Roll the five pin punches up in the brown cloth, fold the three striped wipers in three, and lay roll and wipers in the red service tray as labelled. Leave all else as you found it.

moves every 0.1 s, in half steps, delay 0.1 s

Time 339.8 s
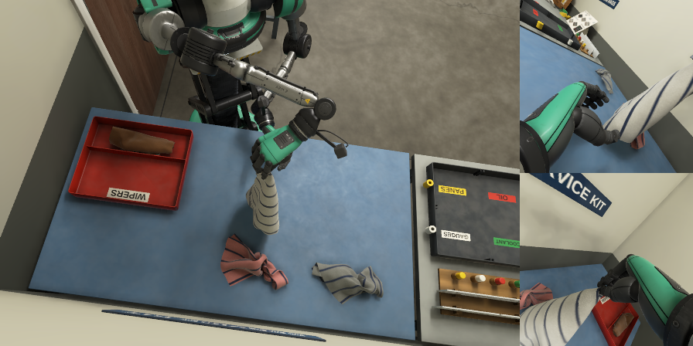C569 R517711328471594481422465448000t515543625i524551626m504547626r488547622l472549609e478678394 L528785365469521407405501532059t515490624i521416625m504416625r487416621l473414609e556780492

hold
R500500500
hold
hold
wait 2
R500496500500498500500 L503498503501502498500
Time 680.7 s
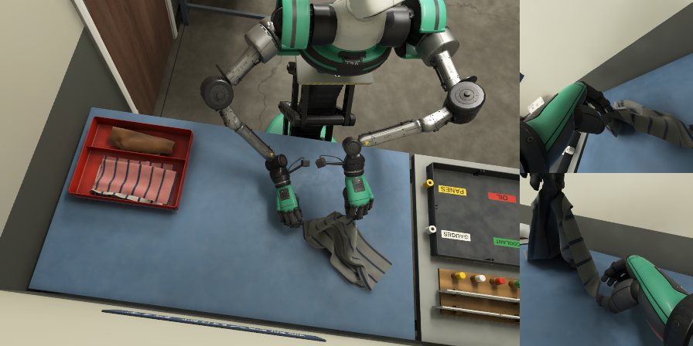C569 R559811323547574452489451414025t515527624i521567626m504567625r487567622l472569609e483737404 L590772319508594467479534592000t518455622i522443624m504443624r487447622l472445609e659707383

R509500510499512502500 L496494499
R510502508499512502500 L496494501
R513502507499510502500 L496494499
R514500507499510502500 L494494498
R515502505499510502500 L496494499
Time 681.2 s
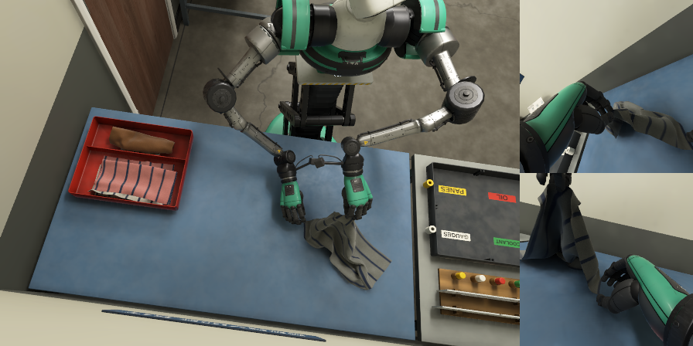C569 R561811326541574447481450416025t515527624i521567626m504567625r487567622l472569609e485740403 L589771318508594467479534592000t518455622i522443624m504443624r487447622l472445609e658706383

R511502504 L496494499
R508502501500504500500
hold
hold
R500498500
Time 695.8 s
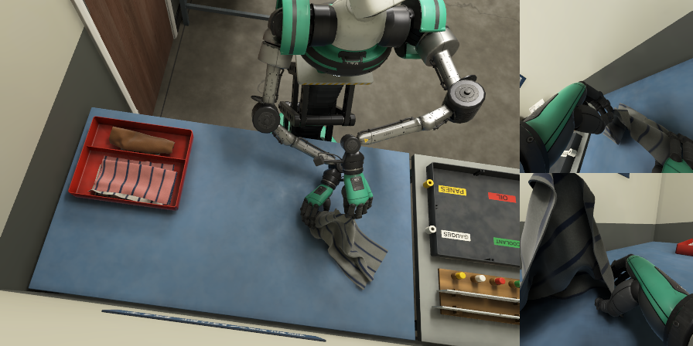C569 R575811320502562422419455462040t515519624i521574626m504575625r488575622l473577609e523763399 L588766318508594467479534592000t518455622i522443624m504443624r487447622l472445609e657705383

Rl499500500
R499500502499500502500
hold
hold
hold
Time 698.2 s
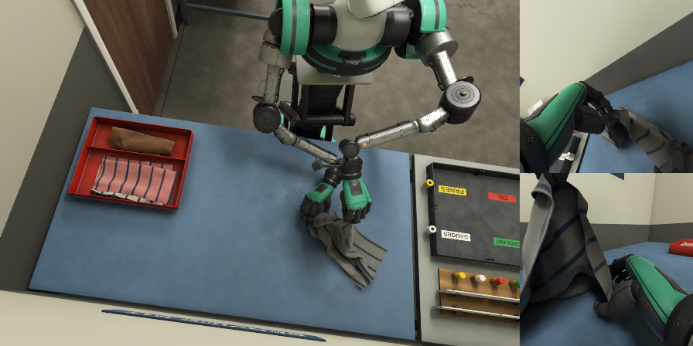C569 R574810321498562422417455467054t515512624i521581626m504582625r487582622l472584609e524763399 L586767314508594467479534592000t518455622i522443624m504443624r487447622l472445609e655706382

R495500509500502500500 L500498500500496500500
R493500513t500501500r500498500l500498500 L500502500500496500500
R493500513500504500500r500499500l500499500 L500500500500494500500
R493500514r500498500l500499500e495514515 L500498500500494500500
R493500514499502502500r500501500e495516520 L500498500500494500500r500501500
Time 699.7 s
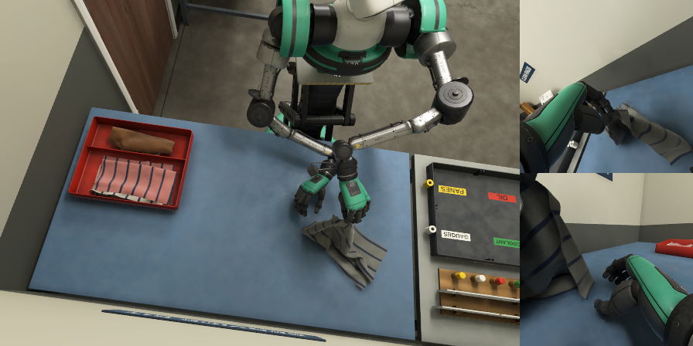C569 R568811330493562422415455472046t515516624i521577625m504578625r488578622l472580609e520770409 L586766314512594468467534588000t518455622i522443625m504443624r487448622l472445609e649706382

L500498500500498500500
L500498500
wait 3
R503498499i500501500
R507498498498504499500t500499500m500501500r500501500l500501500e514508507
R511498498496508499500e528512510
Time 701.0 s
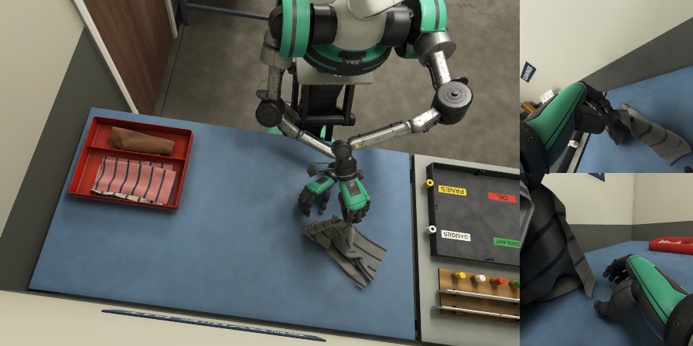C569 R572810329486560421412456482050t515514624i521580625m504580625r487580622l472582609e531772410 L586766314512594468466534588000t518455622i522443625m504443624r487448622l472445609e649706382

R515500488496514499500t500499500i500501500m500501500
R513500486497514497500t500498500i500502500m500502500l500501500
R514500484499514497500t500499500
R512502483499512497500t500498500r500501500l500502500
R510502484498512499500t500499500i500501500
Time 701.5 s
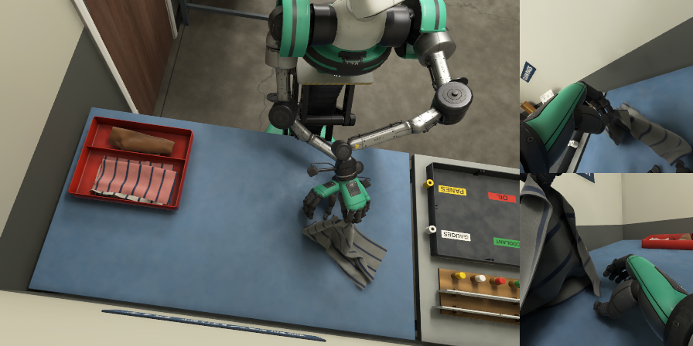C569 R575811325478559422410457493054t515512624i521581625m504581625r487582622l472583609e541771408 L586766314512594468466534588000t518455622i522443625m504443624r487448622l472445609e649706382

R505500485498512499500r500501500e538480482
R498500487498508499500e521482482
R492498487e501490485
R485500488e491498495
R482500490e487504500
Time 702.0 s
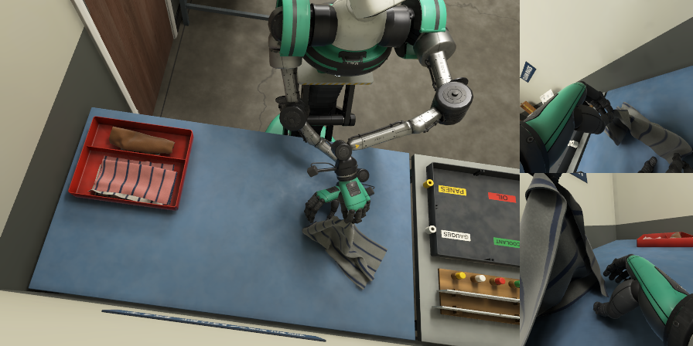C569 R576811322472557423409458501055t515511624i521582625m504582625r487583622l472585609e549767405 L586766314512594468466534588000t518455622i522443625m504443624r487448622l472445609e649706382

R482500492e489504502
R484498492
R484498490
R484500490
R484500490
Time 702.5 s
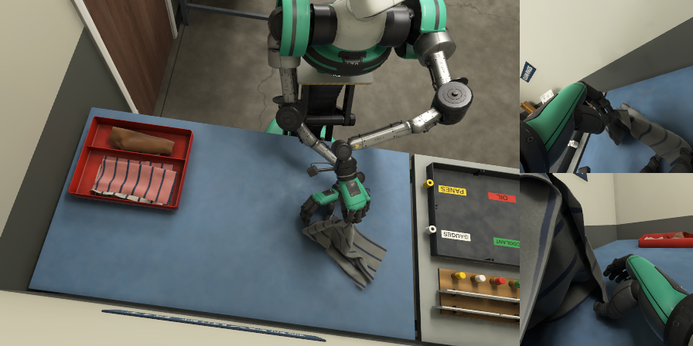C569 R571811319472558423409458501055t515511624i521582625m504582625r487583622l472585609e546767404 L586766314512594468466534588000t518455622i522443625m504443624r487448622l472445609e649706382

R486498491
R489498494
R492500497
R496500499
hold
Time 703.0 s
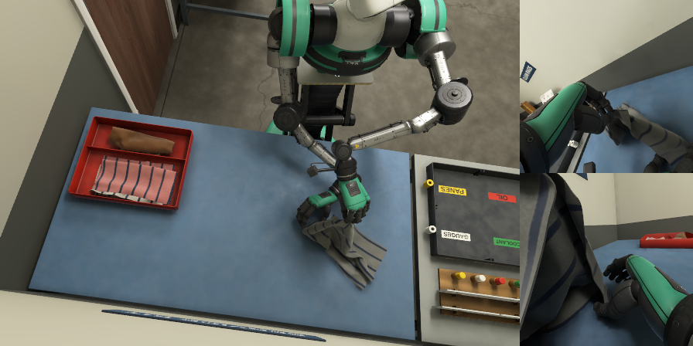C569 R568811317472558423409458501055t515511624i521582625m504582625r487583622l472585609e544767404 L586766314512594468466534588000t518455622i522443625m504443624r487448622l472445609e649706382

hold
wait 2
R501500503504500501500t500502500i500499500r500498500l501497500
R503500503506500502500t501508499i500496500m500498500r500495500l501495500
R503500503508500503500t500505500i500495500m500496500l500496500
R504500501508500503500t500504500i500497500m500498500r500495500l500495500
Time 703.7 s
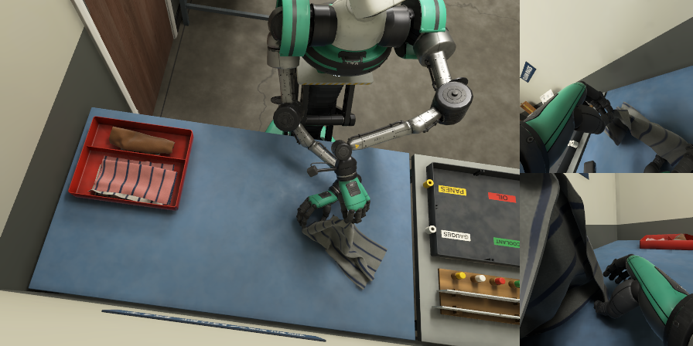C569 R568811317472559425410457500049t515516624i521580625m504581625r487579622l473581609e544767404 L586766314512594468466534588000t518455622i522443625m504443624r487448622l472445609e649706382

R504500501508500503500t500501500i500498500m500499500r500498500l500499500
R503500503507502505500t500504500i500495500m500495500r500495500l500496500
R503500503507502505500l500496500
R503502503508500503500t500504500i500495500r500495500e501492492
R503502503508500503500t500504500i500496500m500496500l500496500e498492489
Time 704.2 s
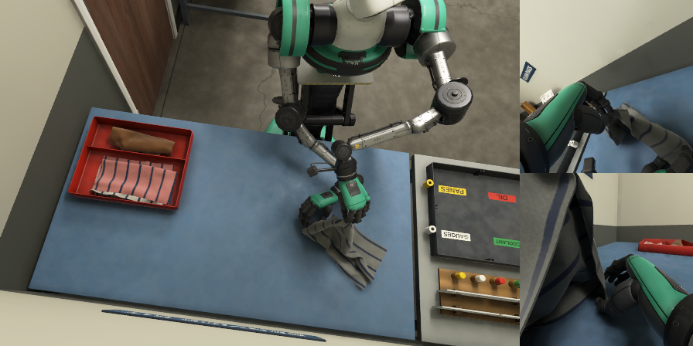C569 R569812318469564430411454497038t515521624i521573625m504574625r487572622l472575609e545766403 L586766314512594468466534588000t518455622i522443625m504443624r487448622l472445609e649706382

R502500501508500503500i500495500m500496500r500496500l500496500e500492489
R504500501508500503500t500504500m500496500l500496500e501494492
R504498501506500502500t500504500i500495500m500496500r500496500l500495500e501492492
R503500503508500503500t500504500m500496500e501492492
R503500503508500503500t500504500i500496500m500496500r500496500l500496500e501492492
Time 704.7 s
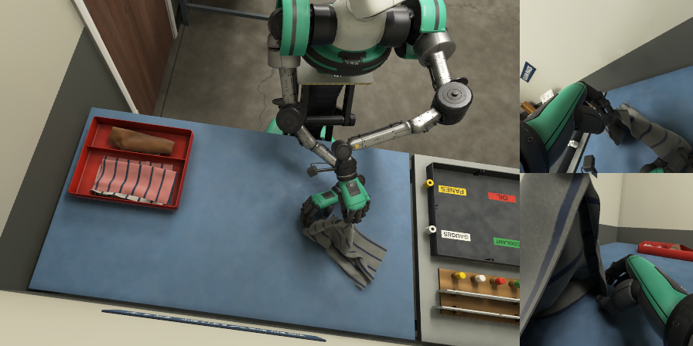C569 R570812319467567434413452494025t515527624i521566625m504568625r487567622l472568609e545764400 L586766314512594468466534588000t518455622i522443625m504443624r487448622l472445609e649706382

R503500503508500503500t500504500m500496500e501492492
R502500501508500503500t500504499i500497499m500499500r500495500l500495500e501492492
R502500501508498503500t501512497i500493498m500497499r500495500l500495500e501492492
R504500501508498503500t501518494i499490497m500496498e501492492
R504500501508500503500t501516495i499491498e503492492
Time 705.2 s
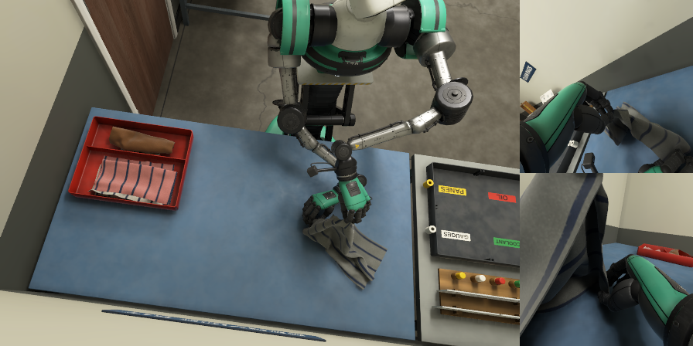C569 R570812319466570438414450491010t516536623i521559624m504564624r487561622l472562609e546763399 L586766314512594468466534588000t518455622i522443625m504443624r487448622l472445609e649706382

R504500501508500503500m500497500r500498500l500498500e505492491
R501500503508500503500i500494498m500497500r500498500e503492492
R501500503508500503500t501508497i500493498m500497500r500497500l500498500e503492492
R502500501508500503500r500497500l500498500
R504500501506500502500t501509497i500492498m500498500l500498500
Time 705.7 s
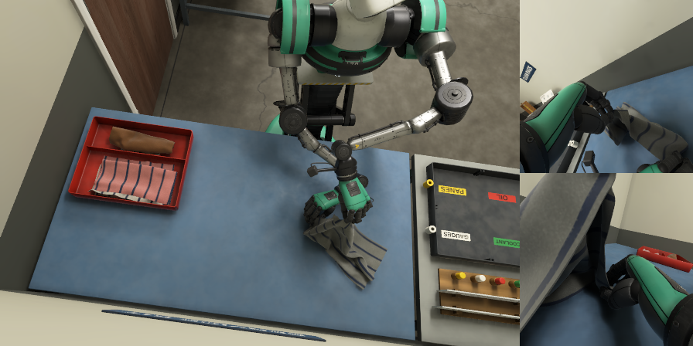C569 R571813320464573442415449487000t516543621i521557624m504559624r487557622l472559609e546760397 L586766314512594468466534588000t518455622i522443625m504443624r487448622l472445609e649706382

R502500501504500501500m500498500r500498500l501498500
Ri500491497l501498500
Rt501510496m500497499r500498500l500498500
Rt501511496l500498500
Ri499491497
Ri499490497r500499500
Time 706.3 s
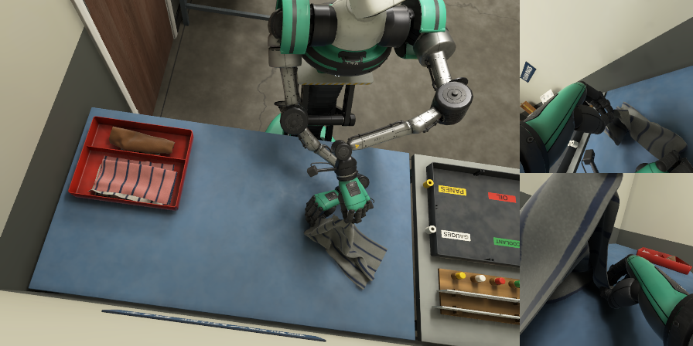C569 R571813320464574444416448486000t516543621i522556625m504557624r487554622l472556609e547760397 L586766314512594468466534588000t518455622i522443625m504443624r487448622l472445609e649706382

Rl500499500
Rm500497499r500499500
Rt501512495i499490496r500499500
Rl500499500
Ri499489496
hold
R497498501500496500500 L500500500500502500500
R495496502502492501500m500497499r500499500 L500500500500504500500
R489494502502484501500 L502498501500506500500
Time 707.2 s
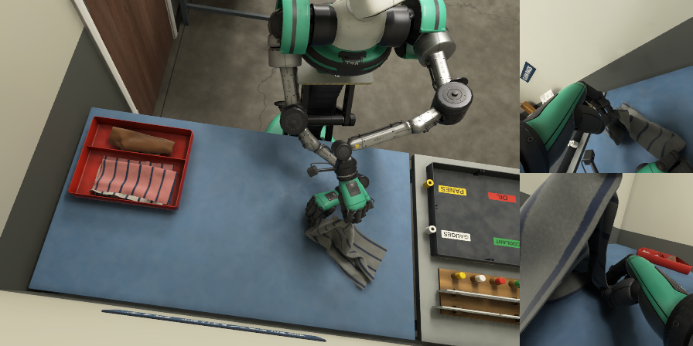C569 R571813320464574444416448485000t516543622i522555625m504556624r488552622l472554609e546760397 L586766314512594468466534588000t518455622i522443625m504443624r487448622l472445609e649706382

R487490502502478501500 L501498503500508500500
R482488502504474501500 L499498502500510500500
R482486502504472501500 L499500502500510500500
R480486502504472501500 L500500500500510500500
R481486500503472499500 L500500500500512500500
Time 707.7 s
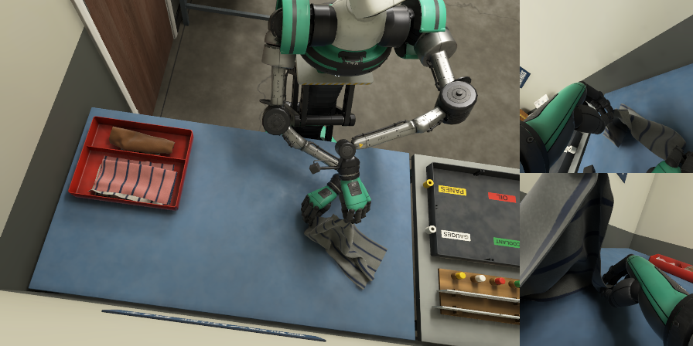C569 R568810320475576440421448468000t515544622i522555625m504555624r488551622l472554609e530761396 L586766314510594467473534590000t518455622i522443625m504443624r487448622l472445609e652705382

R481484500503472499500e430482499 L502498501500512500500
R478482501504474501500 L502498501500510500500
R478482501505474504500 L499500502498512499500
R478482501505474504500 L499500502498512499500
R477482500507472505500 L502500501500512500500
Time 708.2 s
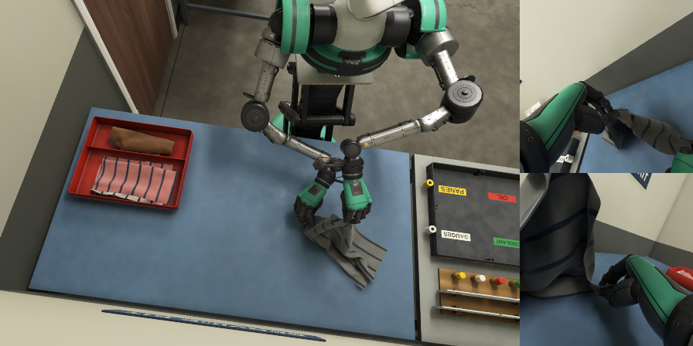C569 R564806320489578438432449448000t515544622i522554625m504556624r488551622l472554609e512757397 L586766314506594466482534592000t518455622i522443625m504443624r487448622l472445609e656705383

R475482500506474506500 L501498503500512500500
R473480499506474506500 L503498503500512500500
R473478499508474507500 L503498503498512499500
R473478499508474507500e443458512 L503498503498514499500
R473476499506474506500 L503498503500514500500
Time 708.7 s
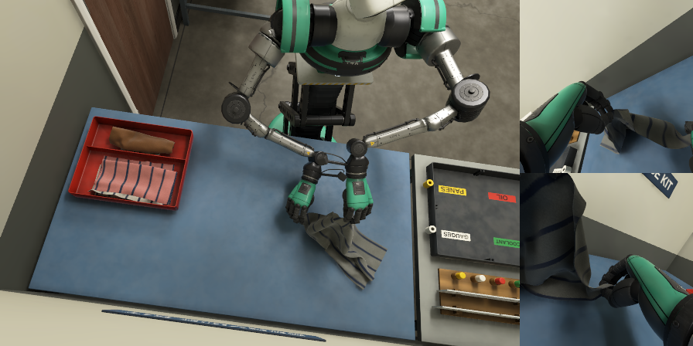C569 R557802320499581442449450430000t514544621i522554625m504556624r488551622l472554609e496750400 L586766315503594465492535593000t517455622i522443625m504443624r487448622l472445609e661704384

R473476499506474506500 L503498503500512500500
R473476497508474507500 L503498503499512502500
R475474498509474505500 L503498503499512502500e513490505
R477470498507474505500 L503498503498512499500
R479470499504476506500 L504498501498512499500
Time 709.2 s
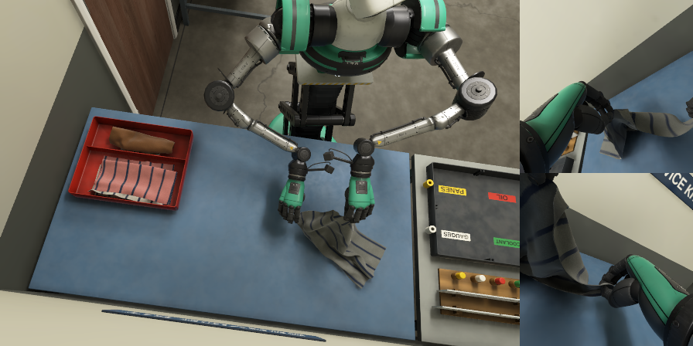C569 R551796320507585448470452417000t514544621i522554625m504556624r488551622l472554609e484739404 L587766315498594465503535594000t517455622i522443625m504443624r487448622l472445609e665703385

R479472499506480508500 L501500503500510500500
R481468500506484508500 L501498503500508500500
R483466500504488508500 L501498503500508500500
R484464498504490506500 L503498503500508500500
R484464498504490506500 L503498503500508500500
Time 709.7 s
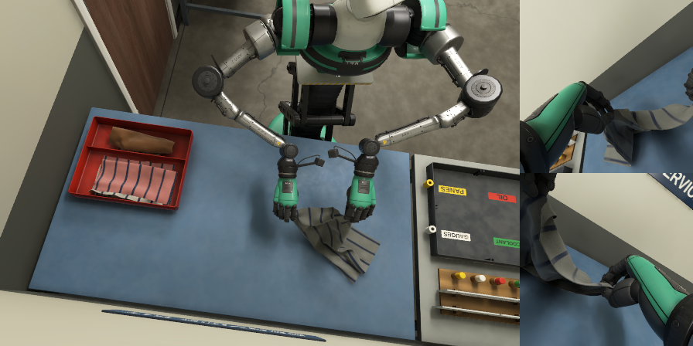C569 R546788320510588453488455412000t514544621i522554625m504556624r488551622l472554609e476731409 L587766316496593464511536593000t517455622i522443624m504443624r487448622l472445609e669702386

R485462499504488508500 L503496503498506499500
R485460501504488508500 L501496503497506501500
R485458499506488508500 L501496503499506502500
R487456500506488508500 L501498503500508500500
R487456500504488508500e488468511 L501496503500508500500
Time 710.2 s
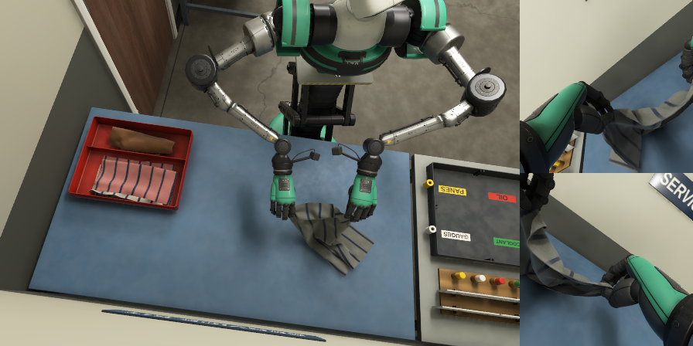C569 R542778320509590458500458409000t514544621i522554625m504556624r488551622l472554609e472724413 L588765317493593464517537591000t517455622i522443624m504443624r487448622l472445609e671702387

R487456500504488508500 L504496501498508499500
R489456500504488508500 L503496503498506499500
R491456501504490508500 L501498503500506500500
R494466500502492505500 L501498503
R496478501503496503500 L502498501500504500500
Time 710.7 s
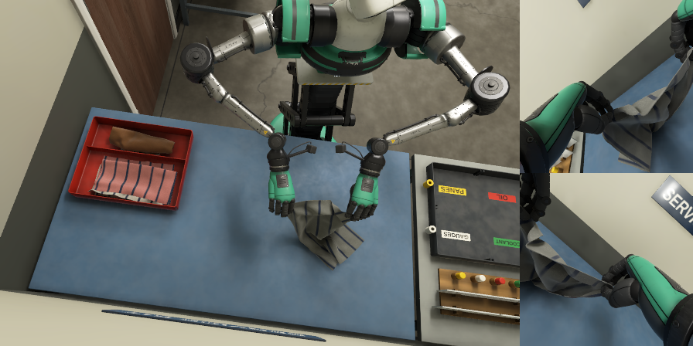C569 R539767320506592462512461409000t514544621i522554625m504556624r488551622l472554609e469718416 L588765317491593464523537590000t517455622i522443624m504443624r487448622l472445609e674702388

R498490499
hold
R500500500
hold
hold
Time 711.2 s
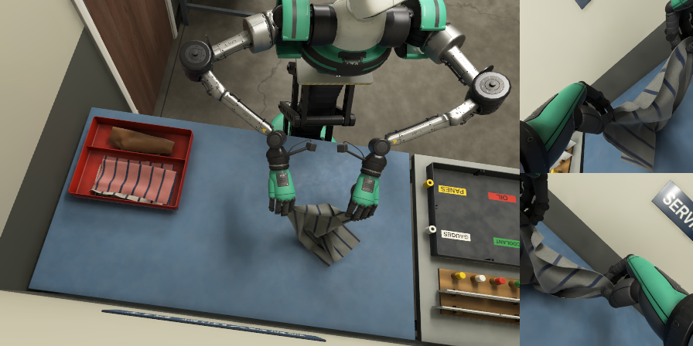C569 R539764320506593463514463408000t514544621i522554625m504556624r488551622l472554609e468716416 L588764317490593464524537590000t517455622i522443624m504443624r487448622l472445609e674702388

hold
hold
hold
R502494501500498500500 L502494505500498500500
R504486501498494499500 L504486512500494500500
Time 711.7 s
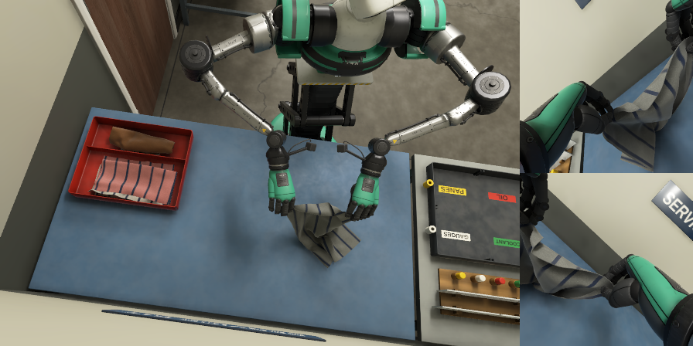C569 R538765320506593463514463408000t514544621i522554625m504556624r488551622l472554609e468716416 L588764317490593464524537590000t517455622i522443624m504443624r487448622l472445609e674702388

R509472503498490499500 L510474520497490501500
R513464505498488499500 L514466528497488501500e510478508
R518458504498486499500 L517458531498486499500
R516456503498486499500 L519456532500484500500
R518456502498486499500 L517458531500484500500
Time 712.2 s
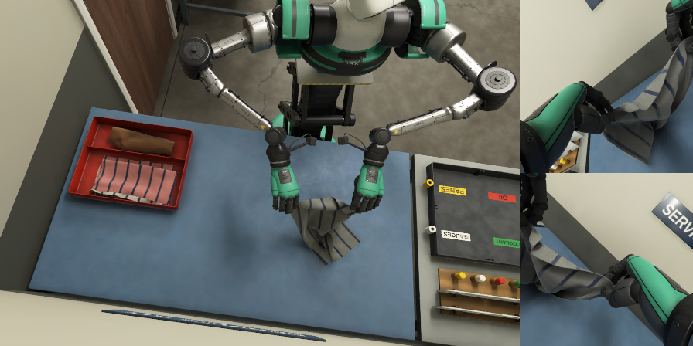C569 R541758320510592463522461410000t514544621i522554625m504556624r488551622l472554609e468715417 L591758322493592462516539591000t517455622i522443624m504443624r487448622l472445609e677698390

R519458500500486500500 L517460531498484499500
R522458499500484500500 L517458529498484499500
R522456499498484499500 L519458526498484499500e501472509
R522456499498486499500 L519458524500482500500l500501500
R522458497498486499500 L519460524500484500500
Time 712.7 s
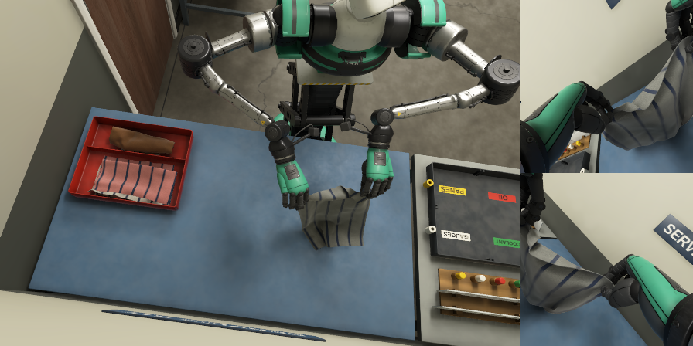C569 R546747320515592463533460415000t514544621i522554625m504556624r488551622l472554609e468712417 L596747330499592460503540592000t517455622i522443624m504443624r487448622l472445609e679692393

R524460498498486499500 L518460521498484499500
R525460496498486499500 L519460517498484499500
R525460496498486499500e507482487 L519460517500484500500
R527460495498486499500 L520460515500486500500
R529458495498488499500 L521460514498486499500
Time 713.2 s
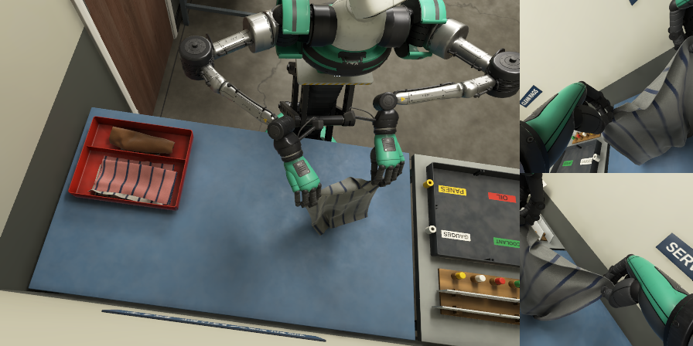C569 R553736320520591464544459420000t514544621i522554625m504556624r488551622l472554609e470709413 L601736335505591460489541591000t518455622i522443624m504443624r487448622l472446609e679687395

R530460493500488500500 L523462514500486500500
R530460492500488500500 L523462514500486500500e504478512
R531462490500488500500 L523460512500488500500
R532462488498488499500 L523462512498488499500m500507497
R534462488498488499500 L524462510500486500500
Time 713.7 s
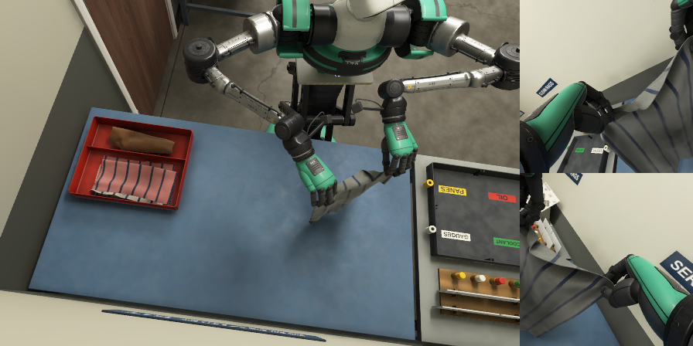C569 R561726318524591466552459425000t514544621i521554625m504556624r488551622l472554609e474705407 L607726338509591460479541588000t518455622i522443624m504443624r487448622l472446609e681682398

R534460487500488500500 L523462508500486500500i498515494
R535460485500490500500 L525462509500486500500
R538462483499490497500 L525464507498488499500
R538464483499488497500 L525464507499488497500
R538466483498488499500 L524464504501488498500e502480513
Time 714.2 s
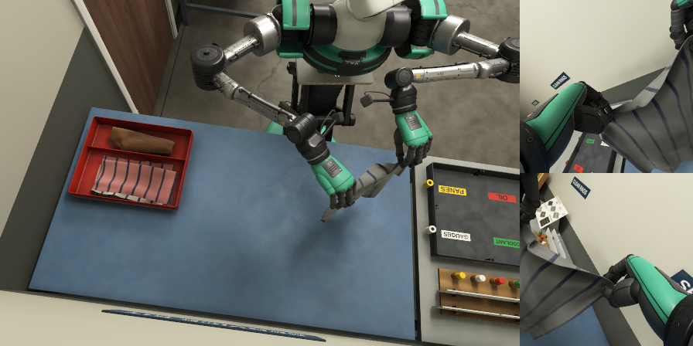C569 R571715314528591468560458432000t514545621i521554625m504556624r488551622l472554609e482702398 L614716341514591460468542585000t517455622i520443625m503444624r487448622l472446609e683679401

R536468483500490500500l500499500 L522466503500488500500
R528474486500492500500 L518474502500490500500
R518482491 L513484500500494500500
R508492496498498499500 L506492500
hold
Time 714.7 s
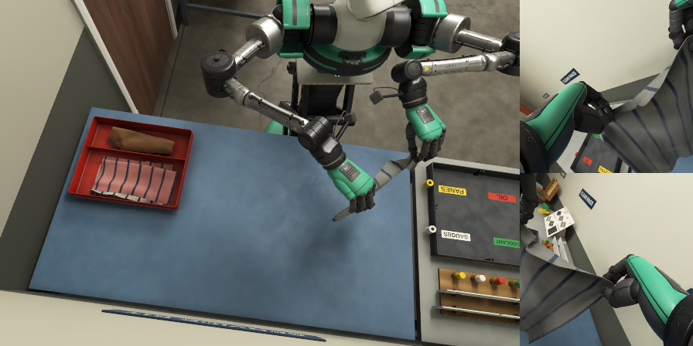C569 R578709310530591470565458436000t514545621i521554625m504556624r488551622l472553609e487700393 L619709341518591462461542582000t517455622i520443625m503444624r487448622l472446609e683676403

hold
hold
hold
hold
hold
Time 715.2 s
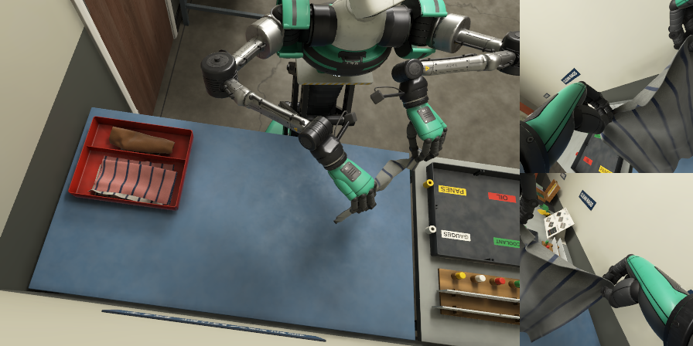C569 R578709310531590470565457437000t514545621i521554625m504556624r488551622l472553609e487700393 L619709341518591462461542582000t517455622i520443625m503444624r487448622l472446609e683676403

hold
hold
hold
hold
hold
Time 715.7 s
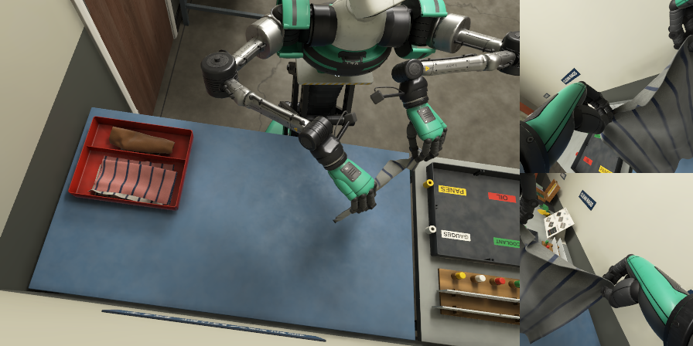C569 R578709310531590470565457437000t514545621i521554625m504556624r488551622l472553609e487700393 L619709341518591462461542582000t517455622i520443625m503444624r487448622l472446609e683676403

hold
hold
hold
hold
hold
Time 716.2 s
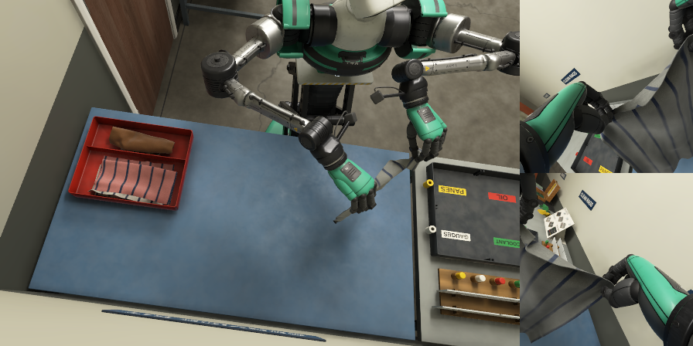C569 R578709310531590470565457437000t514545621i521554625m504556624r488551622l472553609e487700393 L619709341518591462461542582000t517455622i520443625m503444624r487448622l472446609e683676403

hold
hold
B500499499
B500493492
B499483480
